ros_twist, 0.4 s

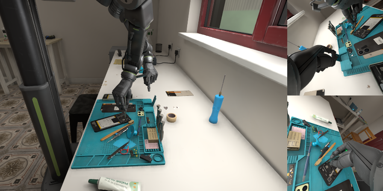R 275 -289 828, 7 -2 -100, -78 -63 -4, 1, tips 11 32 104, 20 47 106, 5 44 104, -8 34 52, -18 34 47. L 421 -119 842, -6 0 -100, -13 99 1, 0, tips 28 -65 79, 24 -89 104, 5 -33 54, -8 -32 49, -18 -31 46. Base. Camera 189 -866 1180, 24 86 -45, 96 -26 2

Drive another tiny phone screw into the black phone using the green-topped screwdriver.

right_twist: {linear: {x: 0.000, y: 0.000, z: 0.000}, angular: {x: 0.00, y: 0.00, z: 0.00}}
right_gripper: {position: 0.000}
right_thumb: {thumb_x: 0.000, thumb_y: 0.000, thumb_z: 0.000}
right_index: {index_x: 0.000, index_y: 0.000, index_z: 0.000}
right_middle: {middle_x: 0.000, middle_y: 0.000, middle_z: 0.000}
right_ring: {ring_x: 0.000, ring_y: 0.000, ring_z: 0.000}
right_little: {little_x: 0.000, little_y: 0.000, little_z: 0.000}
left_twist: {linear: {x: 0.000, y: 0.000, z: 0.000}, angular: {x: 0.00, y: 0.00, z: 0.00}}
left_gripper: {position: 0.000}
left_thumb: {thumb_x: 0.000, thumb_y: 0.000, thumb_z: 0.000}
left_index: {index_x: 0.000, index_y: 0.000, index_z: 0.000}
left_middle: {middle_x: 0.000, middle_y: 0.000, middle_z: 0.000}
left_ring: {ring_x: 0.000, ring_y: 0.000, ring_z: 0.000}
left_little: {little_x: 0.000, little_y: 0.000, little_z: 0.000}
cmd_vel: {linear: {x: 0.000, y: 0.000}, angular: {z: 0.000}}
